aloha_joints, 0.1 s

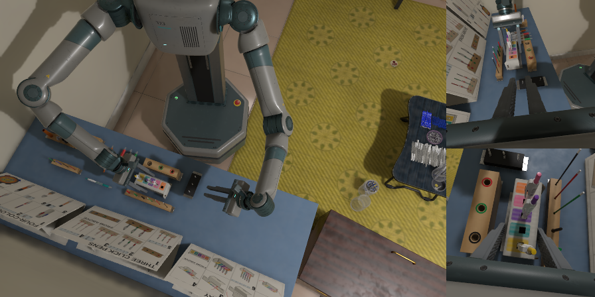R joints 87 37 -124 95 -84 28 -24, 622 -132 29, 12 45 -88, 97 -25 0, 68. L joints 49 25 -25 66 93 -102 100, 666 162 175, -21 -79 -57, -97 26 0, 20. Torso joints 762. Base. Camera 957 302 1552, -33 -7 -94, -11 99 -4
[0.858, 0.438, -0.444, 1.145, 1.629, -1.784, 1.750, 0.16, 1.511, 0.642, -2.157, 1.665, -1.473, 0.487, -0.412, 0.53, 0.762, 0.000, 0.000, 0.000]

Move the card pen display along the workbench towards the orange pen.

[0.858, 0.438, -0.444, 1.146, 1.630, -1.784, 1.750, 0.16, 1.514, 0.640, -2.161, 1.668, -1.482, 0.486, -0.401, 0.53, 0.762, 0.000, 0.000, -0.001]
